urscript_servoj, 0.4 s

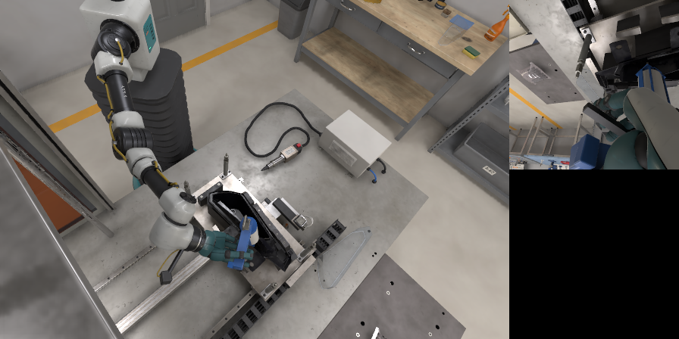R joints 54 61 44 71 -68 151, 541 -752 430, 99 -14 4, 7 20 -98, 70, tips 1 14 125, 24 107 124, 3 90 127, -11 76 125, -24 86 108. Torso joints 465. Base. Camera 496 -915 1182, 4 51 -86, 99 12 11
servoj([0.9425, 1.0583, 0.7614, 1.2374, -1.1796, 2.6318])
rq_move(69)
set_thumb([0.001, 0.014, 0.125])
set_index([0.024, 0.107, 0.124])
set_middle([0.003, 0.090, 0.127])
set_ring([-0.011, 0.076, 0.125])
set_little([-0.024, 0.086, 0.108])
set_torso([0.465])
set_base([0.000, 0.000, 0.0000])

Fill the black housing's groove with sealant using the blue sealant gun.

servoj([0.9465, 1.0774, 0.7251, 1.2765, -1.1802, 2.6403])
rq_move(104)
set_thumb([0.001, 0.029, 0.124])
set_index([0.027, 0.115, 0.120])
set_ring([-0.011, 0.059, 0.122])
set_little([-0.023, 0.080, 0.110])
set_base([0.000, 0.000, 0.0002])
